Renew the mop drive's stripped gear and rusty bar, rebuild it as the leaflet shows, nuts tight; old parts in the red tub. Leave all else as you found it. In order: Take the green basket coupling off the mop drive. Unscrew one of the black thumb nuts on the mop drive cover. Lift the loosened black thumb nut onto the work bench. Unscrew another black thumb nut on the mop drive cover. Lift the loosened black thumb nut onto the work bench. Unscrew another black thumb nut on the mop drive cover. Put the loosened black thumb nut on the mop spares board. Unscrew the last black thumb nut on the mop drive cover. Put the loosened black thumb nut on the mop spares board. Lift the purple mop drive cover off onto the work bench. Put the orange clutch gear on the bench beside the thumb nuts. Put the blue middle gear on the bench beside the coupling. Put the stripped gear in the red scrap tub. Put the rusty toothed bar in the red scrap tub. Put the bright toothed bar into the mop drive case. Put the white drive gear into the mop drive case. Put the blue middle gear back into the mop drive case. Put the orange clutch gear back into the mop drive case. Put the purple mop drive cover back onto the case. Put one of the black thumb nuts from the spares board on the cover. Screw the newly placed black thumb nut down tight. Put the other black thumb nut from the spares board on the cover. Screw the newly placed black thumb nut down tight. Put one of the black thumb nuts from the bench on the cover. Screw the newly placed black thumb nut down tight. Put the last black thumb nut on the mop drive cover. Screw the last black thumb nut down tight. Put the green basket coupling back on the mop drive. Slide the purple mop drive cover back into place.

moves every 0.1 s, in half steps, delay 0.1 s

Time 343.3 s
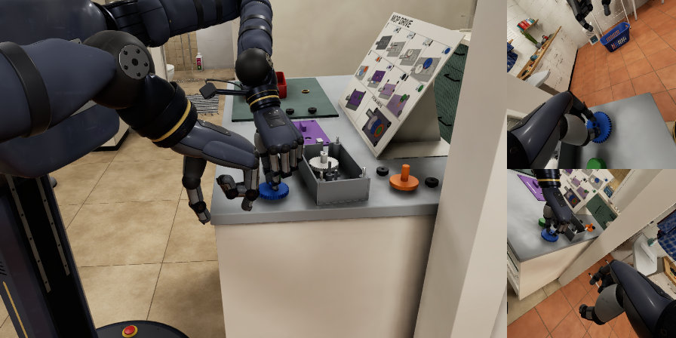C526 R486568358500600500590500543027t515517624i515575625m506543574r490541566l479539559e412518286 L503591417500600499460501592002t515466625i516442626m507457574r490460566l479460559e494515516

Lt501488496m500500497l501500497
Lt501487496i502513496m500500497r500500497
Lm500500497r500500497l501500498
L500496500m500500497l500500498
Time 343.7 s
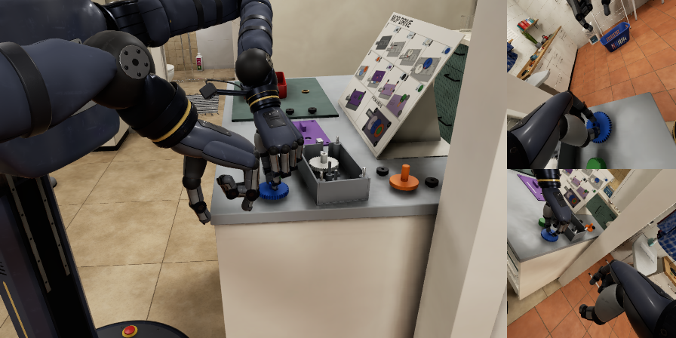C526 R486568358500600500590500543027t515517624i515575625m506543574r490541566l479539559e412518286 L503591417500600500460501592001t515465624i516443626m507457570r490460563l479460556e494515516

L500490500m500500497r500500497l500500498
L500478500
L500464500t502487496m500500497r500499497l500499498
L508438503
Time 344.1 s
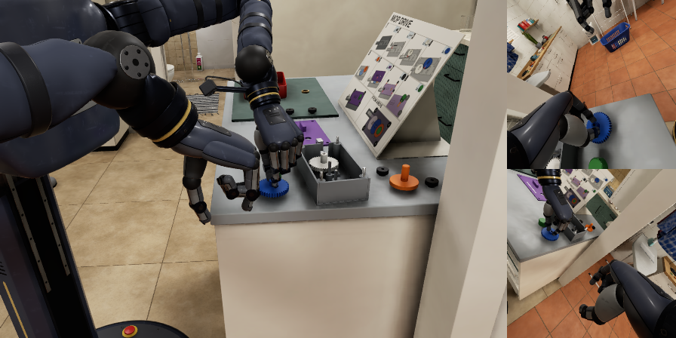C526 R486568358500600500590500543027t515517624i515575625m506543574r490541566l479539559e412518286 L503588417500600499460501592001t515465624i516443626m507456567r490460560l479460554e493513517

L521418510m500500497r500499498l500499498e477458516
L554424524
L586448539m500499498r499499498l500499498
L604480545
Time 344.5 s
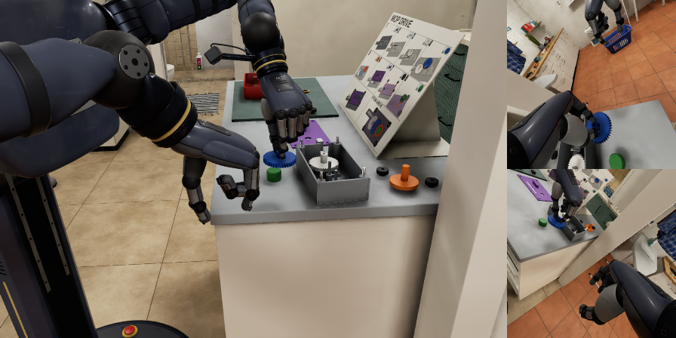C526 R486568358500600500590500543027t515517624i515575625m506543574r490541566l479539559e412518286 L512572421501600500460501592001t515465624i516443626m507456564r490459557l479459552e488508522

L604506545
L575524534r500498499
L544530518502500500500
L519526508
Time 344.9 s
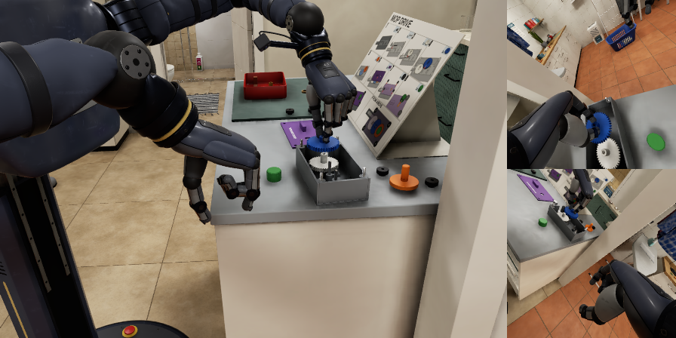C526 R486568358500600500590500543027t515517624i515575625m506543574r490541566l479539559e412518286 L531574429500600499460500592002t515465624i516443626m507455563r490458556l478458551e488512522

L504518502
L500510500
L500506500
L500504500
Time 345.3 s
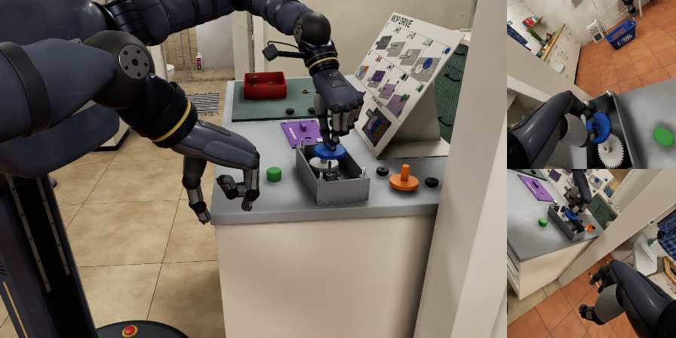C526 R486568358500600500590500543027t515517624i515575625m506543574r490541566l479539559e412518286 L532578430500600500460500592002t515465624i516443626m507455563r490457555l478458551e489513522

L498502500
hold
hold
L500500500t503487496
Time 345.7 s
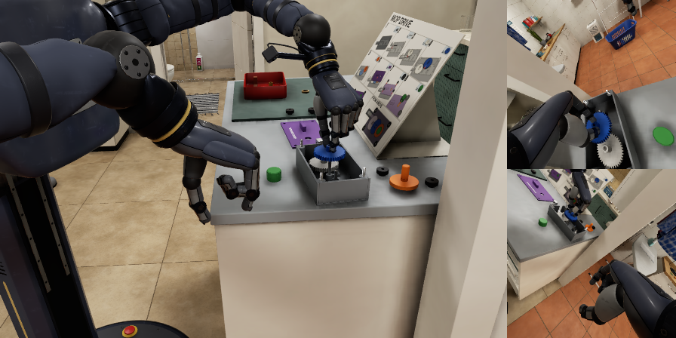C526 R486568358500600500590500543027t515517624i515575625m506543574r490541566l479539559e412518286 L532578430500600500460500592002t515465624i516443626m507455563r490457555l478458551e489513522

hold
hold
L500500498
L502502496
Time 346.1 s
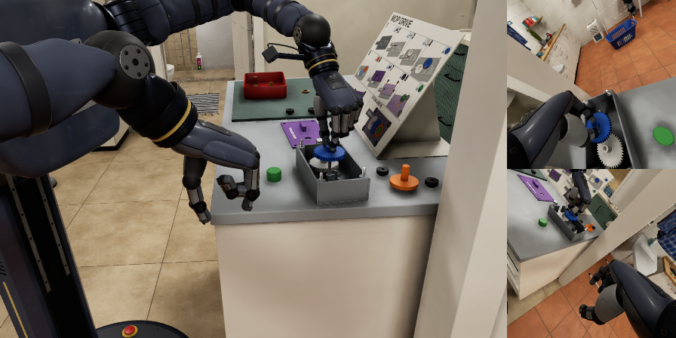C526 R486568358500600500590500543027t515517624i515575625m506543574r490541566l479539559e412518286 L532579430500600500460500592002t516466625i516443626m507455563r490457555l478458551e489513522

L502506496
L502508498
L500510500
L500510502
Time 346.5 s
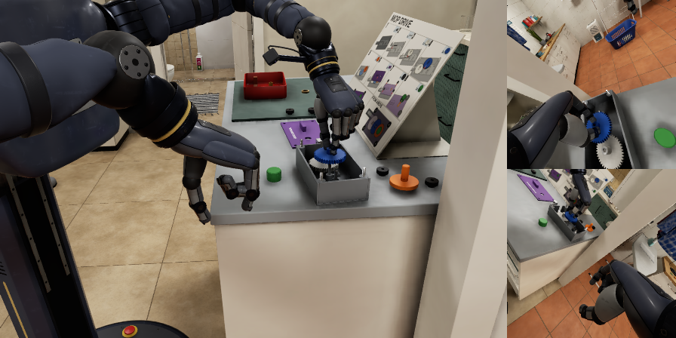C526 R486568358500600500590500543027t515517624i515575625m506543574r490541566l479539559e412518286 L532580429500600500460500592002t516466625i516443626m507455563r490457555l478458551e489513521

L500510502e502496496
L500510500
L500510500
L498512500
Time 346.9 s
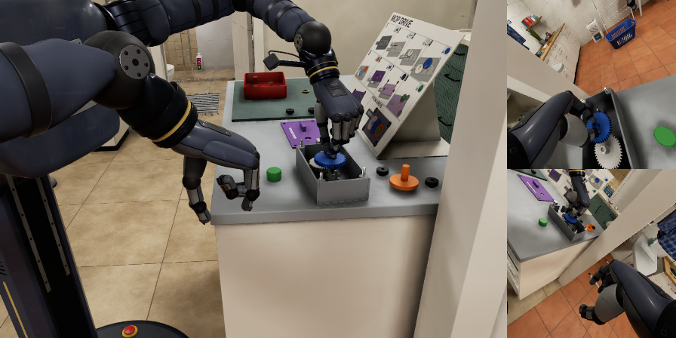C526 R486568358500600500590500543027t515517624i515575625m506543574r490541566l479539559e412518286 L532582429500600500460500592002t516466625i516443626m507455563r490457555l478458551e490513521

L500510500
L500508500
L500510500
L500510500
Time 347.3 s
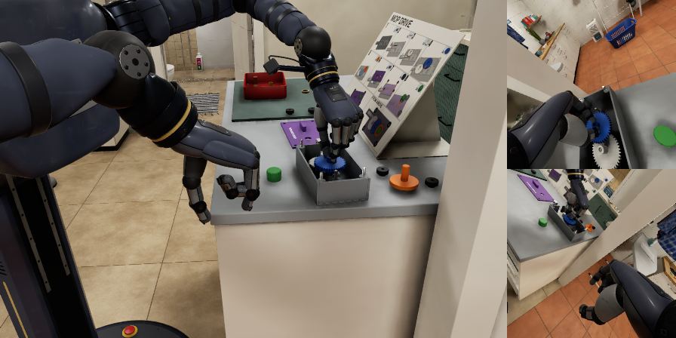C526 R486568358500600500590500543027t515517624i515575625m506543574r490541566l479539559e412518286 L532585430500600500460500592002t516466625i516443626m507455563r490457555l478458551e490514520

L500510500
L500510500
L500508500
hold
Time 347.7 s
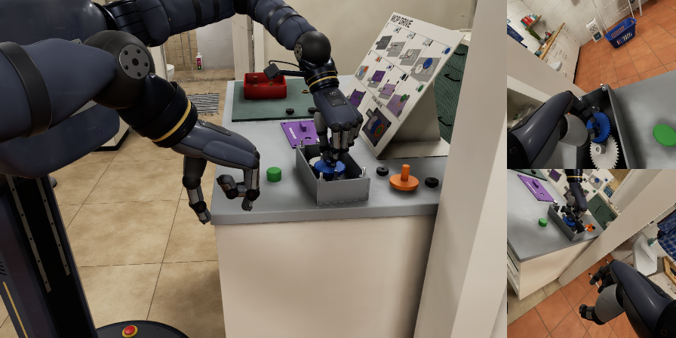C526 R486568358500600500590500543027t515517624i515575625m506543574r490541566l479539559e412518286 L532587430500600500460500592002t516466625i516443626m507455563r490457555l478458551e490515520

hold
Lt501491498i501509497
Lt500497499i500503499
Lt500501500i500499500
Lt500502500i500498500
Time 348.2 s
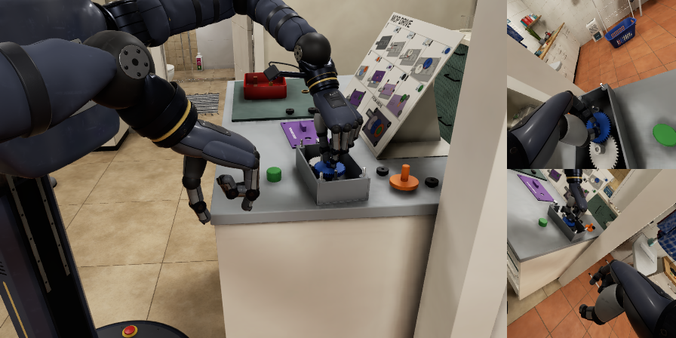C526 R486568358500600500590500543027t515517624i515575625m506543574r490541566l479539559e412518286 L532587430500600500460500592003t515467625i516442626m507455563r490457555l478458551e490515520

Lt500503500i500497500
Lt500504500i499496500
Lt500509499i499489499m500500502r500502504l500501504
Lt500506499i499491499m500501507r500501503l500501503
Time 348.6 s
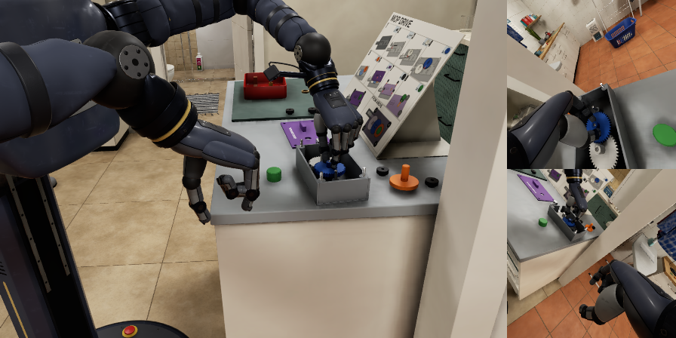C526 R486568358500600500590500543027t515517624i515575625m506543574r490541566l479539559e412518286 L532587430500600500460500592009t515470625i515439626m507455563r490457556l478458551e490515520

Lt500504500m500501505r500502507l501502506
Lr500501504l500500503
Lm500501504l500500503
Lr500500502l500500502
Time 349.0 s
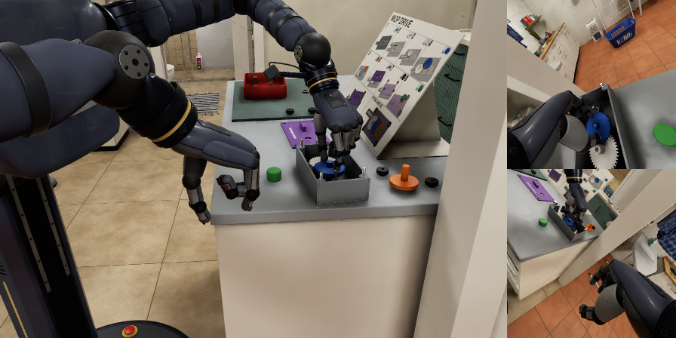C526 R486568358500600500590500543027t515517624i515575625m506543574r490541566l479539559e412518286 L532587430500600500460500592018t515476624i515431625m507456568r490459562l479460556e490515520

Lt500499500r500500502
L498498500i500501500m499500502r500500502
Lr500500502l500500501
L500494500m500499502r500500502
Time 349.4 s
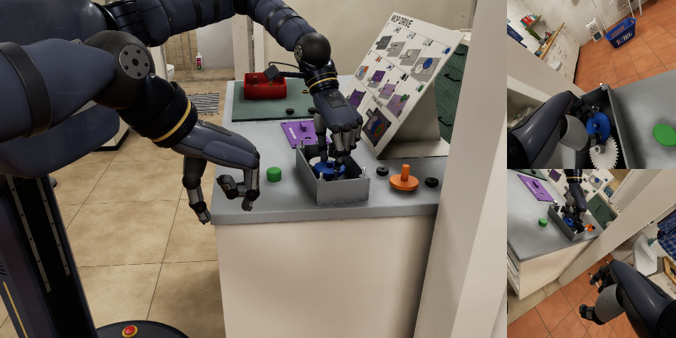C526 R486568358500600500590500543027t515517624i515575625m506543574r490541566l479539559e412518286 L532587430500600500460500592016t515475625i515431625m506458572r490459564l478460558e490514520

L500488500
L500476500l501501501
L506464499500496500500
L530450494500482500500
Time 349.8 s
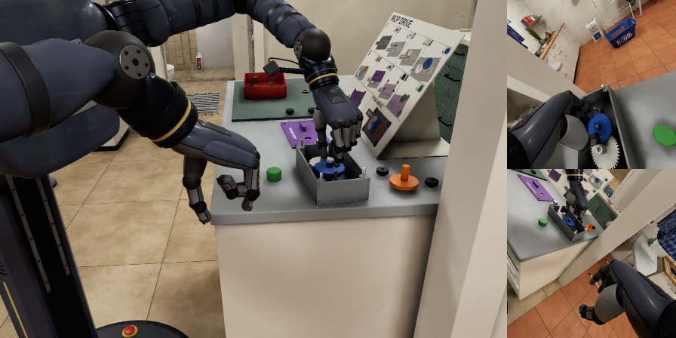C526 R486568358500600500590500543027t515517624i515575625m506543574r490541566l479539559e412518286 L533583430500600500460500592016t515475625i515431625m507457574r490459566l479461559e490513521

L559442485500464500500e514462471
L588458475500448500500e530458445
L608484469500438500500e540468426
L610510471500438500500e543484416
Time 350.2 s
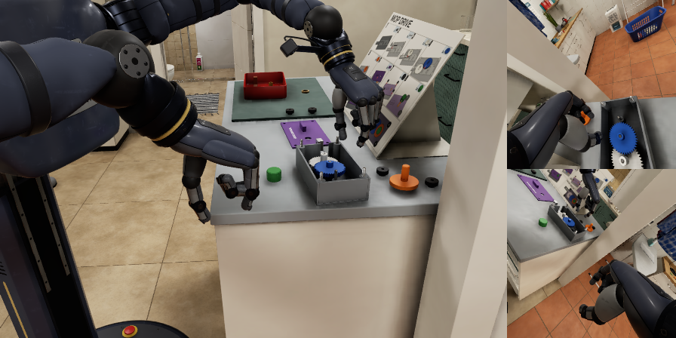C526 R486568358500600500590500543027t515517624i515575625m506543574r490541566l479539559e412518286 L545574427500600500439500579016t515475625i515431625m507457574r490460566l479461559e493507514

L600524476500446498500
L567534484500462498500
L533536491500478498500e520528470
L512528497500490498500e511528489
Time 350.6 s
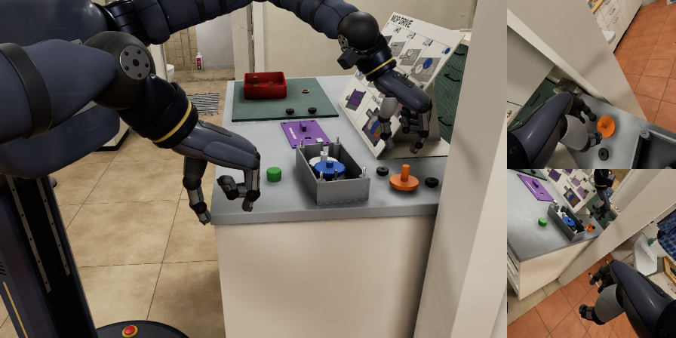C526 R486568358500600500590500543027t515517624i515575625m506543574r490541566l479539559e412518286 L566579421499600500412500548016t515475625i515431625m507457574r490460566l479461560e502508497

L504518502500496500500
L500510500
L500506500
L500504500
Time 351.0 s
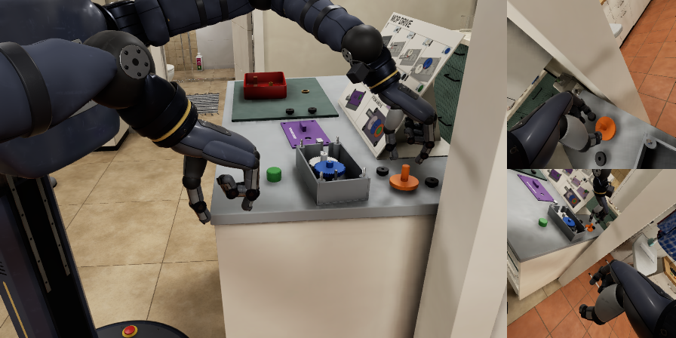C526 R486568358500600500590500543027t515517624i515575625m506543574r490541566l479539559e412518286 L567582421500600500411500545016t515475625i515431625m507457574r490460566l479461560e503510497

hold
L498502500
hold
hold
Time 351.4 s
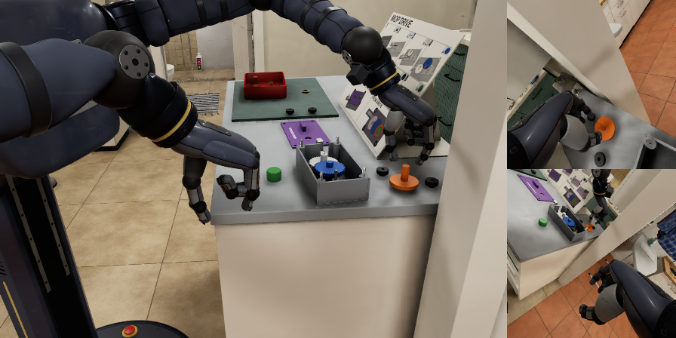C526 R486568358500600500590500543027t515517624i515575625m506543574r490541566l479539559e412518286 L567583421500600500411500545016t515475625i515431625m507457574r490460566l479461560e503510497

hold
L500510500t500494500i500504500
L500520500
L500522500t500494500i500504500
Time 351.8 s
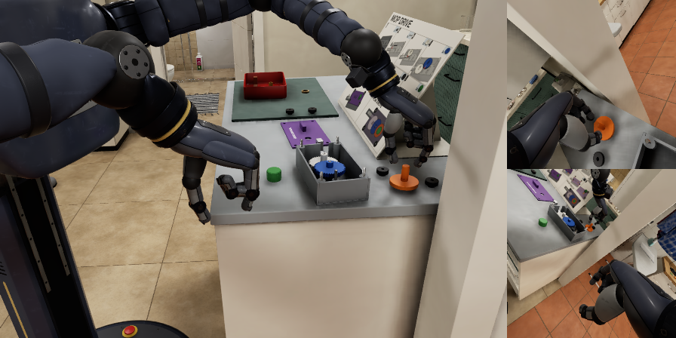C526 R486568358500600500590500543027t515517624i515575625m506543574r490541566l479539559e412518286 L567585421500600500411500545011t515471625i515434625m507457574r490460566l479461560e503512496

L502518500t500495500i500504500
L500512500t500495500i501504500
L500506500t500495500i501504500
L500502500t500495500i501504500
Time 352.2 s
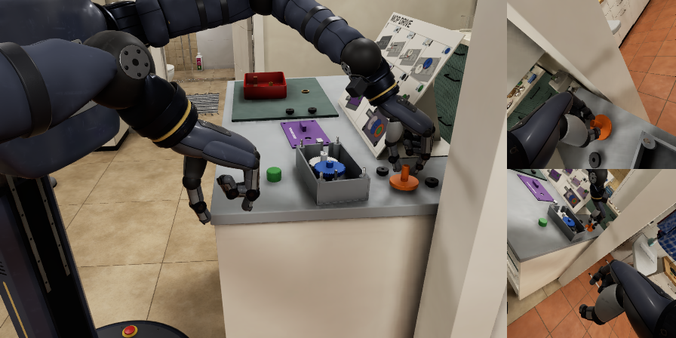C526 R486568358500600500590500543027t515517624i515575625m506543574r490541566l479539559e412518286 L567588421500600500411500545003t515465625i516438625m507457574r490460566l479461559e503513496

Lt500499499i500504500
Lt500496498i500503499
Lt500492497i500507498m500500498r500500498l500500498
Lt501487496i501510496m500500497r500500497
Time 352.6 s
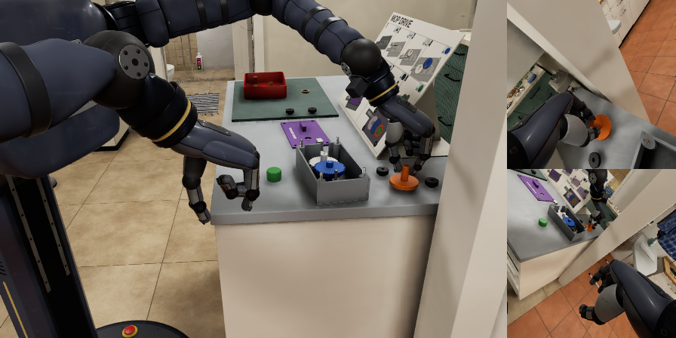C526 R486568358500600500590500543027t515517624i515575625m506543574r490541566l479539559e412518286 L567588421500600500411500545002t515465624i516439625m507457574r490460566l479461559e503513496

Ll501500497
Lm500500497r500500497
L500496500i502510497m500500497r500500497l501499497
L500488500m500500497
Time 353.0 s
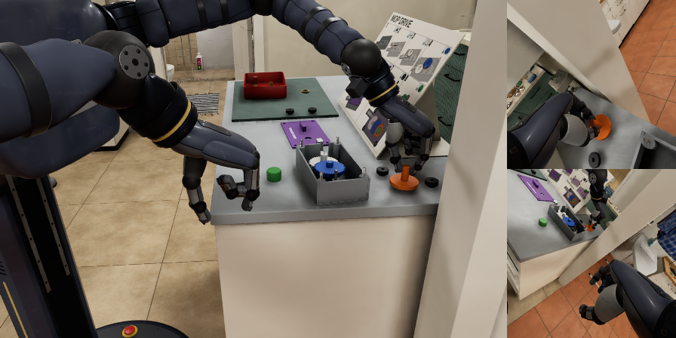C526 R486568358500600500590500543027t515517624i515575625m506543574r490541566l479539559e412518286 L567588421500600500411500545001t515463624i516440625m507456570r490460562l479461556e503513496

L498476500m500500497r500500497l500500498
L496464500m500500497l500500498
L490438501m500500497r500499497l500500498e489466511
L476416500
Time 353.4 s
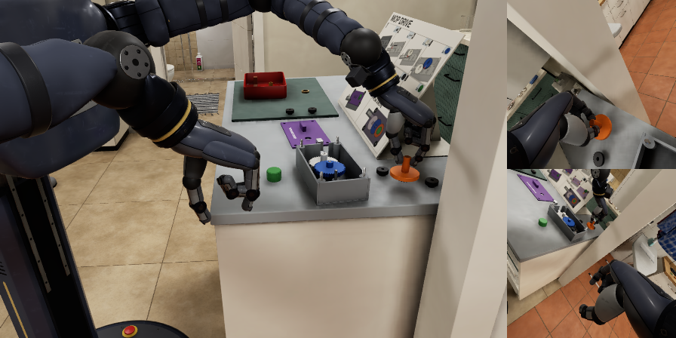C526 R486568358500600500590500543027t515517624i515575625m506543574r490541566l479539559e412518286 L566579421500600499411500545000t515463624i516439625m507456566r490460559l479460553e502509498

L438424499m500500497r500499498l500499498
L402448498
L384480500t501490497m500499498r499499498e475478536
L386506500e480486528
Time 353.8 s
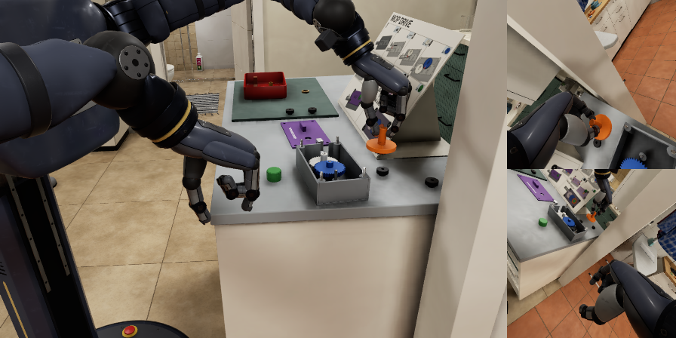C526 R486568358500600500590500543027t515517624i515575625m506543574r490541566l479539559e412518286 L547568420500600499411501545001t515463624i516439625m507456563r490459557l479459551e496502506

L414524499r499499499l500499500
L448532498
L476530498
L492522499
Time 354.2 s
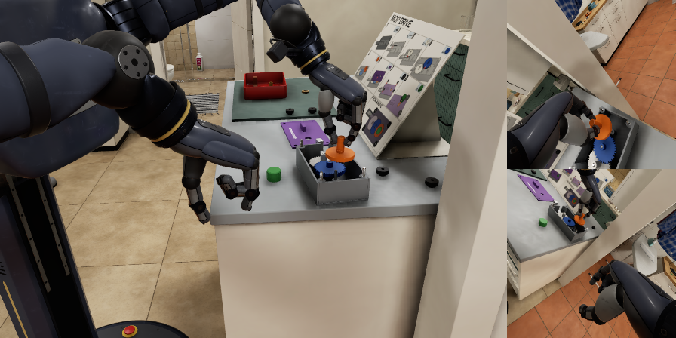C526 R486568358500600500590500543027t515517624i515575625m506543574r490541566l479539559e412518286 L534573420500600500411500545001t515463624i516439625m507455563r490458556l478458551e495503508

L498514500
L500506500
L500502500
hold
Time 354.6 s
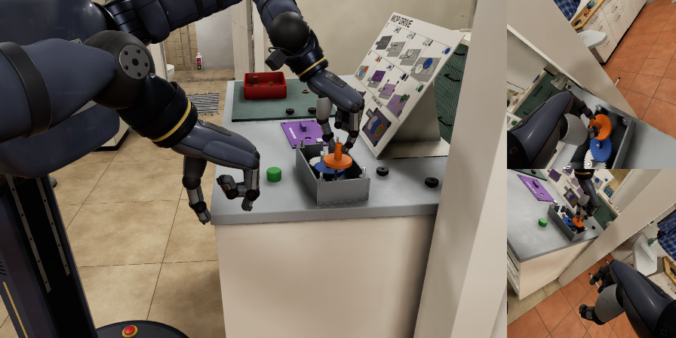C526 R486568358500600500590500543027t515517624i515575625m506543574r490541566l479539559e412518286 L534575420500600500411500545001t515463624i516439625m507455563r490458556l478458551e496504508

L500502500
hold
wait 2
L498500500
L496502500
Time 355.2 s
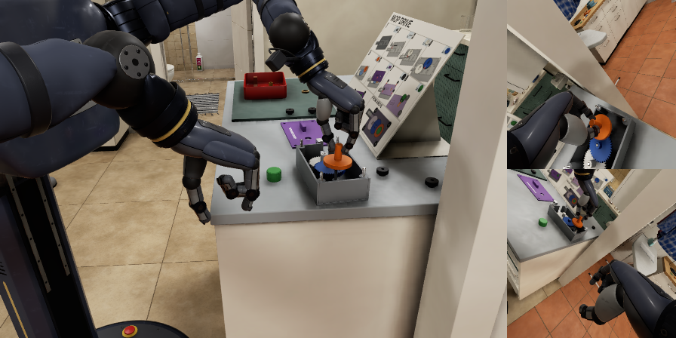C526 R486568358500600500590500543027t515517624i515575625m506543574r490541566l479539559e412518286 L534575420500600500411500545001t515463624i516439625m507455563r490458556l478458551e496504508

L496506500
L498508500
L500510500
L500510500
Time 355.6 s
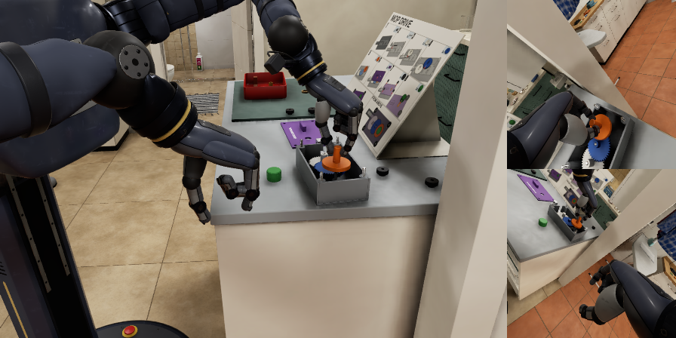C526 R486568358500600500590500543027t515517624i515575625m506543574r490541566l479539559e412518286 L533577420500600500411500545001t515463624i516439625m507455563r490458556l478458551e496505508

L500510500
L500510500
L498510500
L498510500
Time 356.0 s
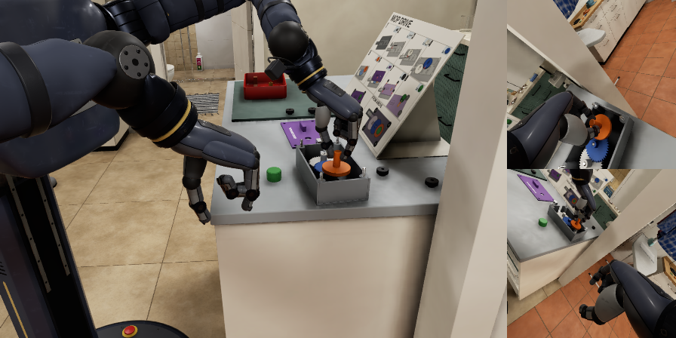C526 R486568358500600500590500543027t515517624i515575625m506543574r490541566l479539559e412518286 L533580420500600500411500545001t515463624i516439625m507455563r490458556l478458551e497506508

L498510500
L500510500
L500508500
hold
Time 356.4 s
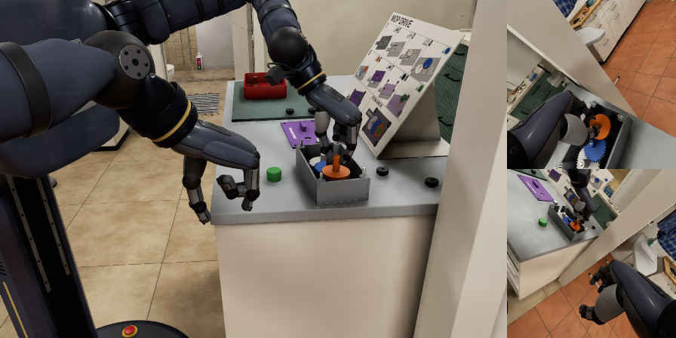C526 R486568358500600500590500543027t515517624i515575625m506543574r490541566l479539559e412518286 L533582420500600500411500545001t515463624i516439625m507455563r490458556l478458551e497507507

hold
hold
Lt501495498i500506498
Lt500499500i500501500
Lt500502500i500498500
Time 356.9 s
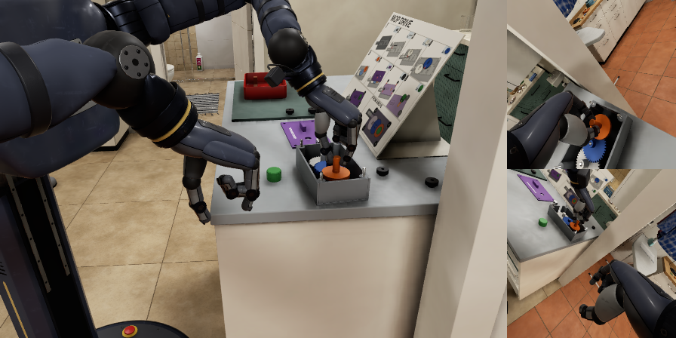C526 R486568358500600500590500543027t515517624i515575625m506543574r490541566l479539559e412518286 L533582420500600500411500545002t515464624i516439625m507455563r490458556l478458551e497507507

Lt500503500i500497500
Lt500504500i500496500
Lt500507500i500495500m500500502r500501502l500501501
Li500497500m500501505r501503503l500502504
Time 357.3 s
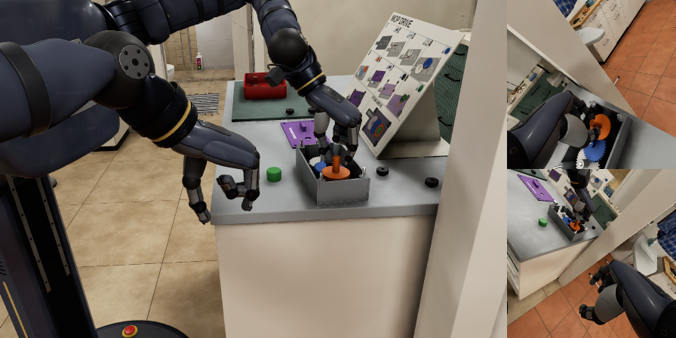C526 R486568358500600500590500543027t515517624i515575625m506543574r490541566l479539559e412518286 L533582420500600500411500545007t515467624i516435625m507455563r490458556l478458551e497507507

Li499499500m499500506r500501506l500501503
Lt500502500m499500506r500501504l501501505
Lm500500503r500500503l501501504
Lm500500502r500500502l501501504
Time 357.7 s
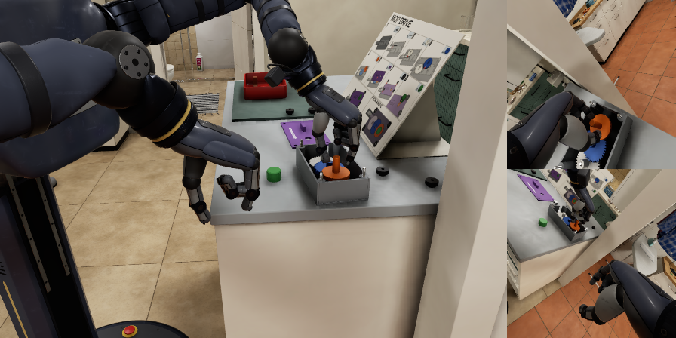C526 R486568358500600500590500543027t515517624i515575625m506543574r490541566l479539559e412518286 L533582420500600500411500545013t515472624i515433625m506456570r490460562l479461557e497507507

Lm500500502r500500502
Lr500500502l500500502
Lm500500502r500500502
L498496500m500500502r500500502
L498494500m500500502
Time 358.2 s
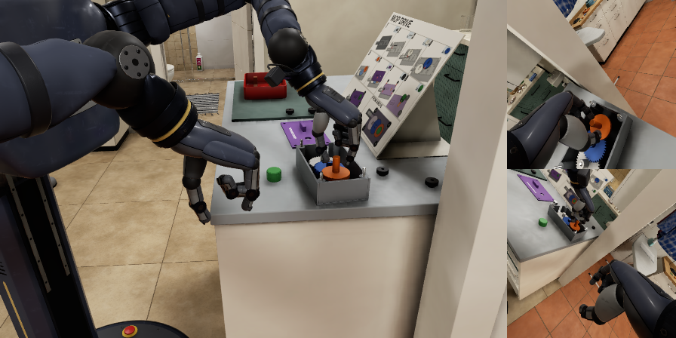C526 R486568358500600500590500543027t515517624i515575625m506543574r490541566l479539559e412518286 L533582420500600500411500545013t515473624i515433625m506456572r490460565l478461560e497507508

L500488500
L500480500m500500501e496484498
L500472500
L500466500
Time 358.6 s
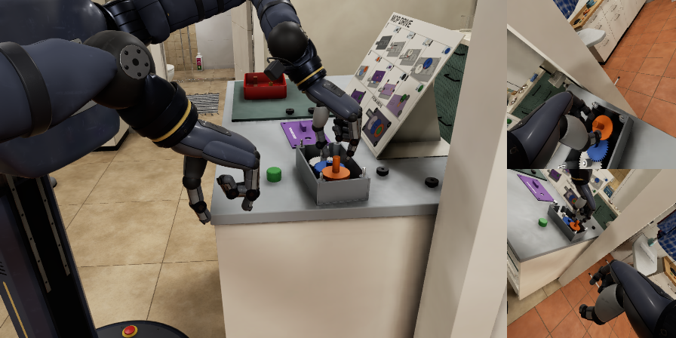C526 R486568358500600500590500543027t515517624i515575625m506543574r490541566l479539559e412518286 L533578420500600500411500545013t515473624i515433625m506456574r490460566l478461560e497506508

L500472500
L500488500
hold
hold
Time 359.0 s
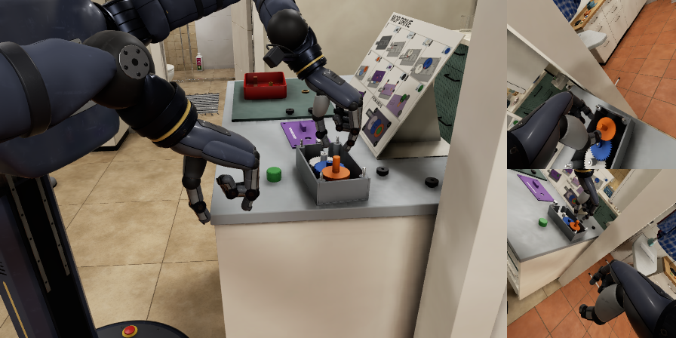C526 R486568358500600500590500543027t515517624i515575625m506543574r490541566l479539559e412518286 L533574420500600500411500545013t515473624i515433625m506456574r490460566l478461560e496503508

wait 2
Lt500505501i500494501m499500504
Lt500516502i501482502m499497520
Lt500529501i504471501m498477542
Lt500533498i506469498m498444545
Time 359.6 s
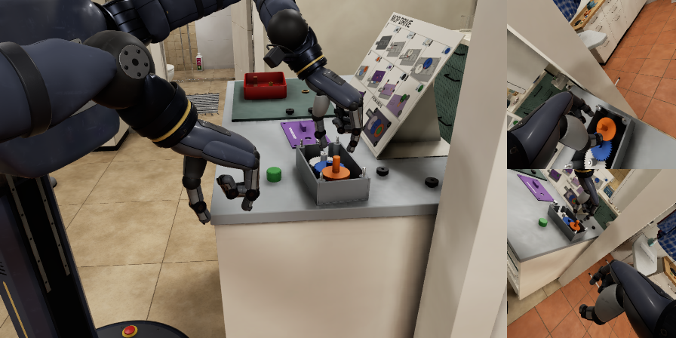C526 R486568358500600500590500543027t515517624i515575625m506543574r490541566l479539559e412518286 L533574420500600500411500545038t515487626i516416628m505453596r490460566l478461560e496503508

Lt500525497i506478497m500443530
Li505489497m502459509
Li503497499m502483500
hold
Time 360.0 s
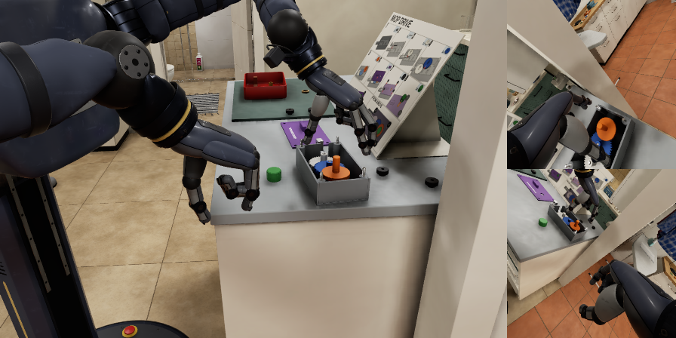C526 R486568358500600500590500543027t515517624i515575625m506543574r490541566l479539559e412518286 L533574420500600500411500545096t515511623i522396625m505397626r490460566l478461560e496503508

L500498500t500497501i501504500m501505500
L500494502t500488501i501511500m500512500
L499490506500498498500t500484501m500512500
L498486518i500506499m500512500
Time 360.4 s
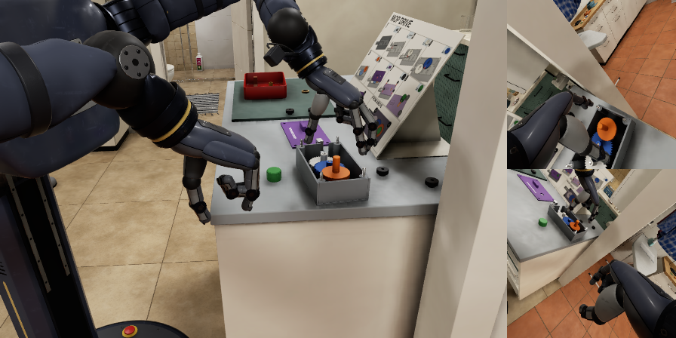C526 R486568358500600500590500543027t515517624i515575625m506543574r490541566l479539559e412518286 L533573421500600500411500545081t515501625i524407626m506404625r490460566l478461560e495503509

L497484534500496500500t500490500i500508499m500512500
L494486567500490502500t500487500i500512500m500512500
L490492597500484500500t500486500i500511500m500512500
L490496615500482500500t500489500i500512500m500512500
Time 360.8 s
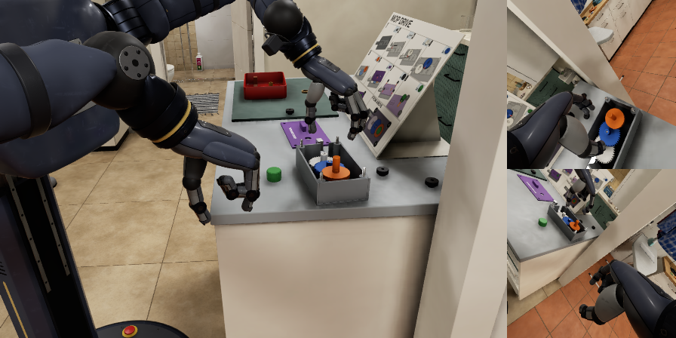C526 R486568358500600500590500543027t515517624i515575625m506543574r490541566l479539559e412518286 L532570435500600500408501538053t515486625i524418625m506419625r490460566l478461560e487506522

L488498621500478500500t500491500i500512500m500512500
L488500623502474502500t500491500i500512500m500507500
L488500621502474502500t500496500i500506500m500505500
L488500621502474500500t500497500i500504500m500504500
